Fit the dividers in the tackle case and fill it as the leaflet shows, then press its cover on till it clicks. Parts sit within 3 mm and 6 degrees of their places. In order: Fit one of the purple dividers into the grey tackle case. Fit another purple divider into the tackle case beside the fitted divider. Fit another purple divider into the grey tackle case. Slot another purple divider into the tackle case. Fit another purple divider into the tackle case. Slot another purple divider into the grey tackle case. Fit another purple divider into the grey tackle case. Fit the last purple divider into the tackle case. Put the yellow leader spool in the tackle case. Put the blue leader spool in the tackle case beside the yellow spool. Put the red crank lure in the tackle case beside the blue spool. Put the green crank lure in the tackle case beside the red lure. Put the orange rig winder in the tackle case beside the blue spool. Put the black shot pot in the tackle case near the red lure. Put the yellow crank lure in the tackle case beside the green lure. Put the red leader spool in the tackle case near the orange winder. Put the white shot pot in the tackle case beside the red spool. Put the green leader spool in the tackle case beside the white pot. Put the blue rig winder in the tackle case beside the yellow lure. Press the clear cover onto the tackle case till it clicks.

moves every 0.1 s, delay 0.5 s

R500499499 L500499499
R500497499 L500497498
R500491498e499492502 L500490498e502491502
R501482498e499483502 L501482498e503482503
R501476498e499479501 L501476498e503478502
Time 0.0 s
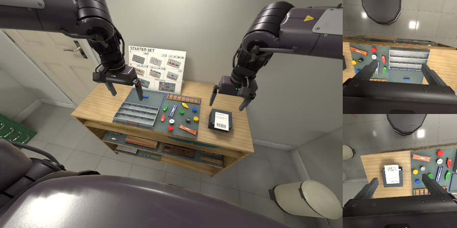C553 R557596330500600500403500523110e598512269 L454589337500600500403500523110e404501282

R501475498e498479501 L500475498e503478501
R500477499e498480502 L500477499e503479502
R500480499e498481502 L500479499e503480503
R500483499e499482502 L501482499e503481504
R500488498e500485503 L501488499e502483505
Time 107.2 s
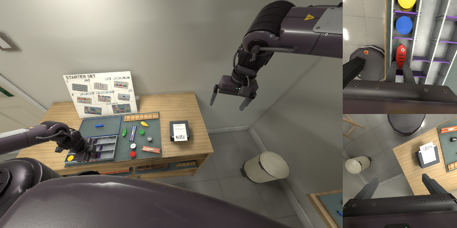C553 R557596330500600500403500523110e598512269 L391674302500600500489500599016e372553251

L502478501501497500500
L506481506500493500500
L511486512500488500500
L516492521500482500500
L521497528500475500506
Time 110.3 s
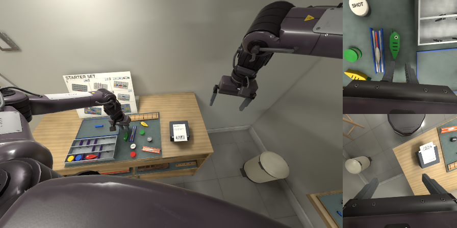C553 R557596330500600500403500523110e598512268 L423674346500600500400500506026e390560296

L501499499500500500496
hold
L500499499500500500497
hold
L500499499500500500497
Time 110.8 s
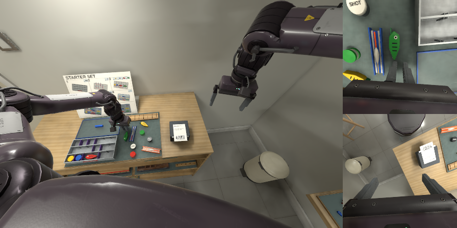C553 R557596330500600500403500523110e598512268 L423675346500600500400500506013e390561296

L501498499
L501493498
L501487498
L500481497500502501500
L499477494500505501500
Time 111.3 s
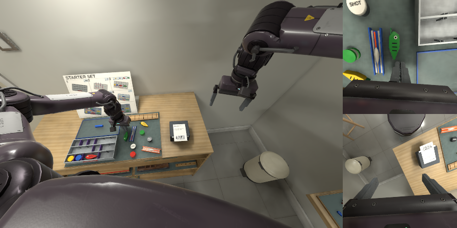C553 R557596330500600500403500523110e598512268 L423675347500600500400500506002e390561296

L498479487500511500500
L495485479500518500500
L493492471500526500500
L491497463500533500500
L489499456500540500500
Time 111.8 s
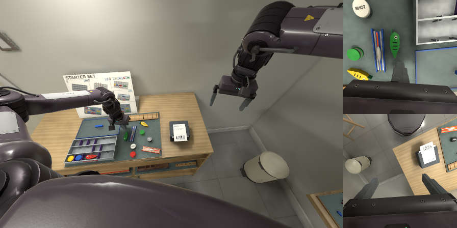C553 R557596330500600500403500523110e598512268 L423670346500600500400500508000e389559294

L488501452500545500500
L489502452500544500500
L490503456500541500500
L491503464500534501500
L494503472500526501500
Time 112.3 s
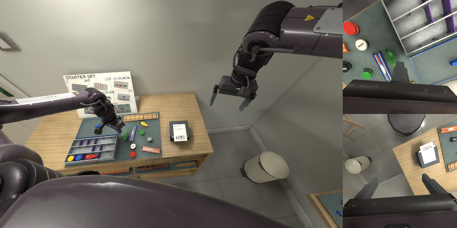C553 R557596330500600500403500523110e598512268 L420663334500600500412500547000e381556282

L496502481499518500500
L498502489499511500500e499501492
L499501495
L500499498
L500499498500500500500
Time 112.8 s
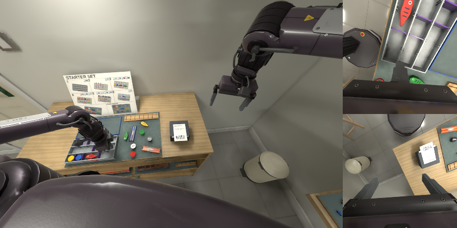C553 R557596330500600500403500523110e598512269 L414665310500600501470499595000e373554263

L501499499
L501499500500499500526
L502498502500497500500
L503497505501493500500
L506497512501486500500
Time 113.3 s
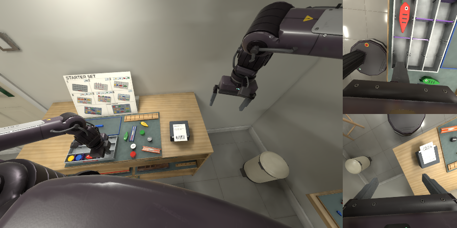C553 R557596330500600500403500523110e598512269 L412666304500600500489500599000e372555258

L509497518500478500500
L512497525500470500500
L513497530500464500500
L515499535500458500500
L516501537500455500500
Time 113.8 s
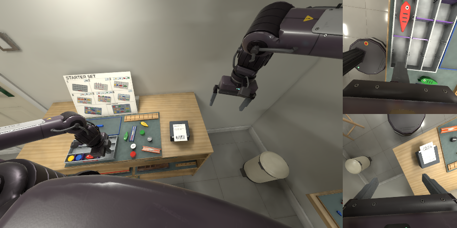C553 R557596330500600500403500523110e598512269 L413666306500600500483500599000e373555259

L516501535500457500500e518501538
L515502532500460500500e519501534
L512502527501467500500e517503527
L509503519500475500500e513503519
L506501512500483500500
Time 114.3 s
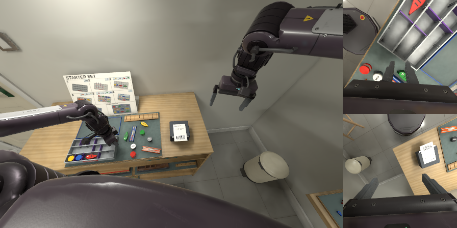C553 R557596330500600500403500523110e598512269 L419665321500600500430500571026e377555274

L504500507501490500500
L502500502501495500500
L501500499500499500500
L501499499
hold
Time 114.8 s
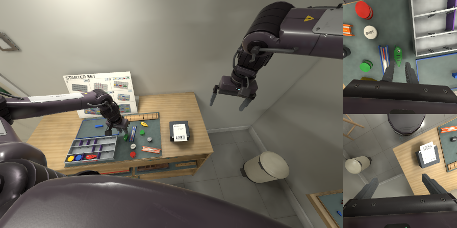C553 R557596330500600500403500523110e598512268 L426667338500600500401500511026e385557290

L500500499
L500504499
L500508499
L500510499500499500500
L500511499
L500511499
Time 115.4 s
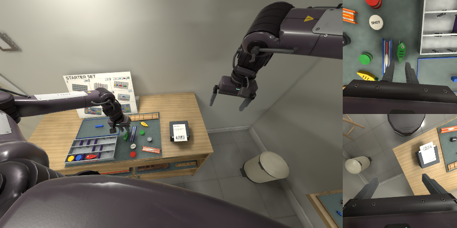C553 R557596330500600500403500523110e598512268 L427667340500600500400500501026e387557292

L501510499501500500494
L501505498
hold
hold
L500499499500500500494
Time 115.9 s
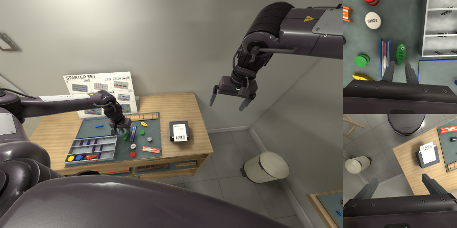C553 R557596330500600500403500523110e598512268 L427672340500600500400500501026e388559293

hold
L501499499500500501494
hold
L501498499500500500500
L501494499
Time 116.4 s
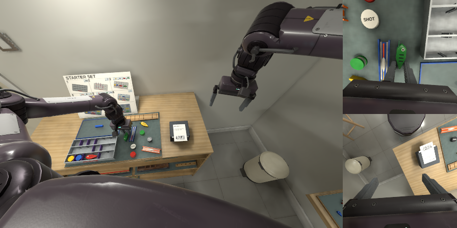C553 R557596330500600500403500523110e598512268 L427675340500600500400500501020e389560294

L500487498
L500480497500502500500
L499477494500505500500
L497480489500511500500
L494485483500518500500
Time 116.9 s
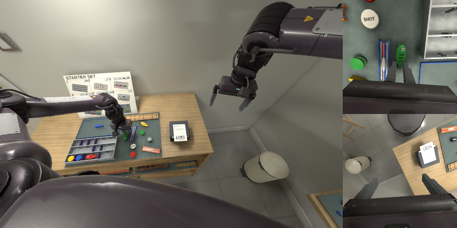C553 R557596330500600500403500523110e598512268 L427675340500600500400500501015e389560294

L491491475500528500500
L488497468500535500500
L485500462500542500500
L484501458500547500500
L485502459500546501500
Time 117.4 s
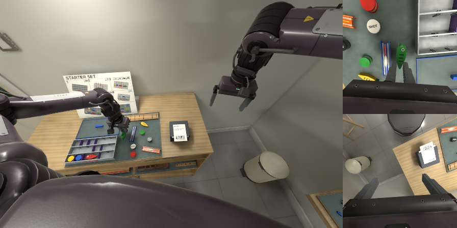C553 R557596330500600500403500523110e598512268 L426666338500600500400500510015e385557289

L486503463500542501500
L489503469499535500500
L492503476500527500500e496500478
L494502484500519500500e498502485
L497501491500511500500e500502492
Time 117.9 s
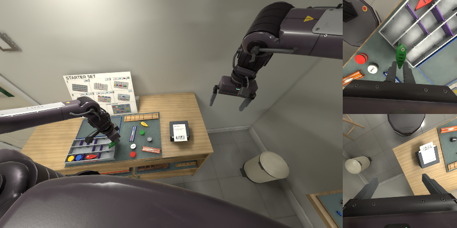C553 R557596330500600500403500523110e598512268 L419664320500600500431500572015e376555272

L499500495500505500500
hold
hold
hold
L501505499
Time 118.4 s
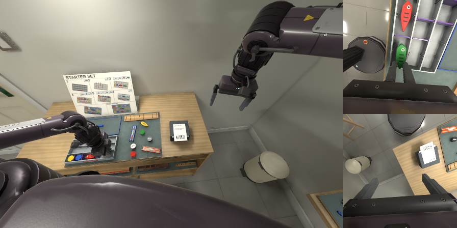C553 R557596330500600500403500523110e598512269 L413665306500600500484500599015e372554258

L501510498500501500500
L500511498
L501511499
L501511499
L501510499
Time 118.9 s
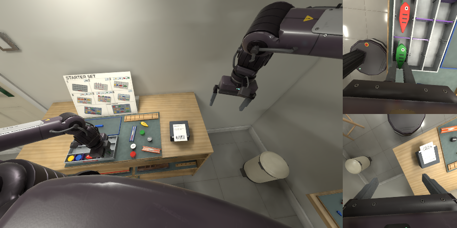C553 R557596330500600500403500523110e598512269 L412666305500600500488500599015e372555257

hold
L500501499
hold
hold
L500500498500500500510
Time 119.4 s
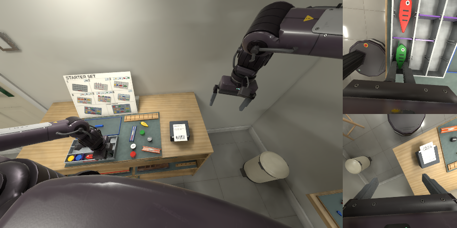C553 R557596330500600500403500523110e598512269 L413673304500600500489500599015e373555262

L500500498500500500504
L500499498
L501494498
L501488499
L502481500
L504478500
L510481500500501501500
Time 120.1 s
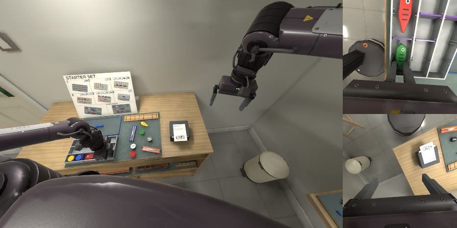C553 R557596330500600500403500523110e598512269 L412674305500600500489500599015e373555263

L518486501500503501500
L528492503500504500500
L536497504500505500500
L545499505500506500500
L552500506500507500500
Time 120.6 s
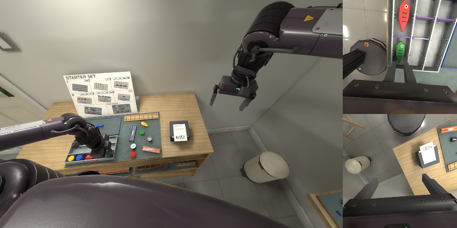C553 R557596330500600500403500523110e598512269 L414666305500600500489500599019e373555258

L556501506500508500500
L557501507500508500500
L554503506500507500500
L549505505500506500500
L540505504500505499500
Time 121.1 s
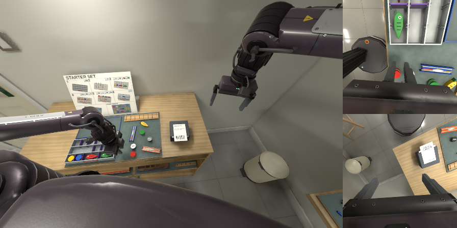C553 R557596330500600500403500523110e598512269 L433663307500600500499500600019e376556272

L531505502500504499500e529505523
L520504501501503500500
L512502501501502500500
L506500500
hold
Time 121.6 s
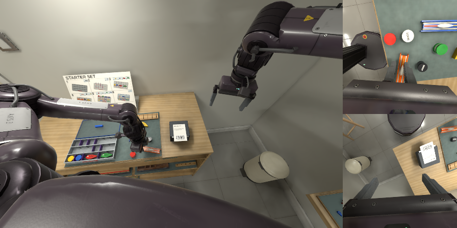C553 R557596330500600500403500523110e597512268 L461665311499600500512500599019e395561301

hold
hold
hold
L500500499
L499500499
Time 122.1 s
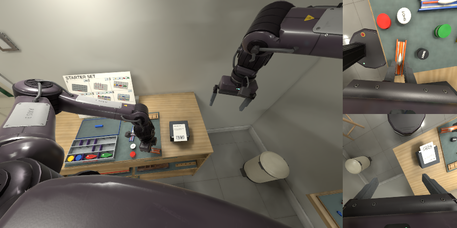C553 R557596330500600500403500523110e597512268 L470667312500600500516500599019e405563308

hold
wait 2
L500504499
L500508499
L500509498500501500500
L500509498
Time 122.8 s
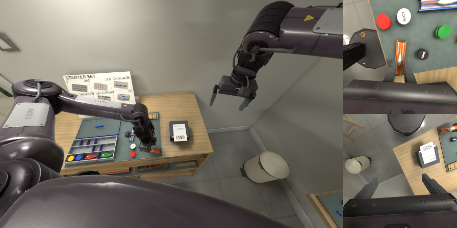C553 R557596330500600500403500523110e597512268 L469667312500600500516500599019e404563308

L500510499
L500509499500500500494
L500505499
hold
hold
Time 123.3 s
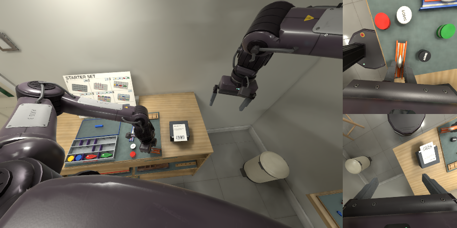C553 R557596330500600500403500523110e597512268 L469671312500600500517500599019e405564308

L500500499500500500495
hold
L500500499500500500497
hold
L500499499
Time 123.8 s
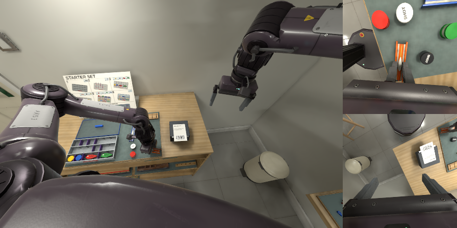C553 R557596330500600500403500523110e597512269 L469674312500600500517500599014e406566308

L500494499500500500497
L500488499
L498481499
L495477499
L488479498500499500500
L478485498500498500500
L468492499500497500500
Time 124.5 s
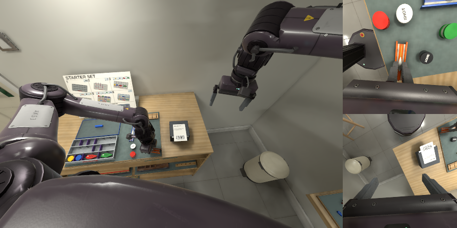C553 R557596330500600500403500523110e597512268 L469672312500600500517500599010e405566308

L458498499500497500500e470491471
L450500498500496500500e467490463
L445499498500495500500
L443499498500495501500
L442500498500496501500
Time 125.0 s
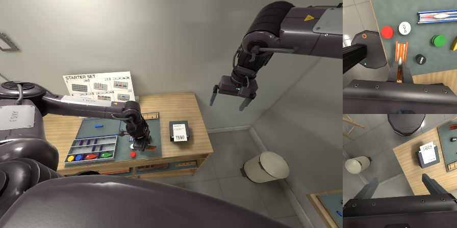C553 R557596330500600500403500523110e597512268 L461662312500600500515500599010e397561303

L442500498500496500500
L442499498500495500500
L442499499501495501500
L442499499501495501500
L442500498500495500500e498498474
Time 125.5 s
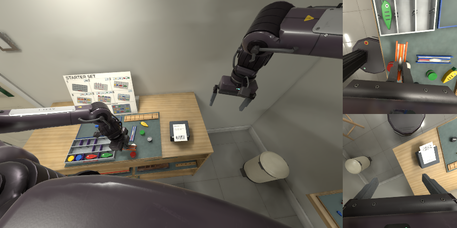C553 R557596330500600500403500523110e598512269 L433662312500600500507500600010e380556280

L443500498500495500500e499500480
L447501498500496501500e500501488
L452503498500497501500
L460503499500497500500
L469502499500497500500
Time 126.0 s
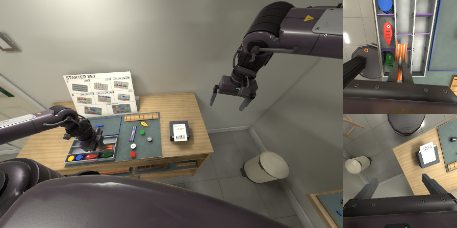C553 R557596330500600500403500523110e598512269 L399663311500600500497500600010e372553256

L480501499
L489501499501499501500
L496500499
hold
hold
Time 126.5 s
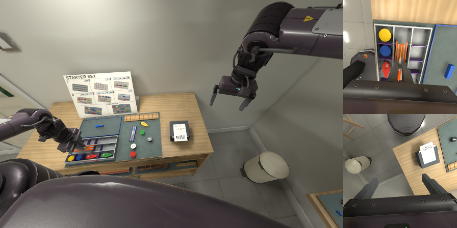C553 R557596330500600500403500523110e598512269 L373664311501600500490500600010e372553249

hold
hold
hold
L502499499
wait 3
L500504499
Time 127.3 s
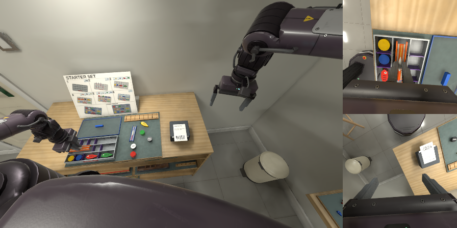C553 R557596330500600500403500523110e598512269 L368665311500600500489500599010e372553249

L500508498
L500510498
L501511498500501500500
L501510499
L501509499500500500500
L500505499
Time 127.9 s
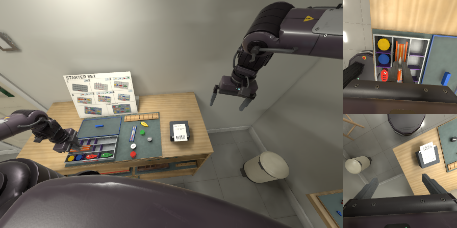C553 R557596330500600500403500523110e598512269 L368666311500600500489500599010e372553250

hold
hold
hold
L502499498
L502499498500500500505
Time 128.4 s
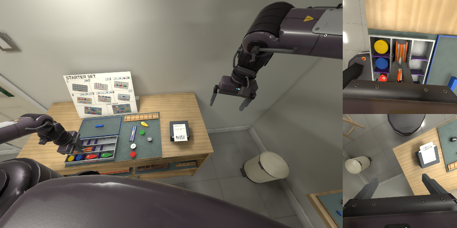C553 R557596330500600500403500523110e598512269 L368672311500600500490500599010e372553254

hold
hold
hold
hold
L501494499
L501489499
